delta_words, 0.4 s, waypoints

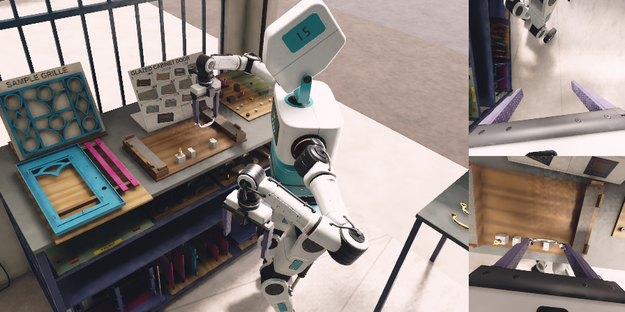R -85 969 1525, 1 100 1, 77 -1 64, 93. L 74 955 803, 0 100 0, 80 0 -60, 128. Base. Camera 1123, 3 61 79, 100 -4 0

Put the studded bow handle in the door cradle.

R left 14 down 42 near 68 tipaway 0 close 10 L down 1 tipaway 0 B500500500
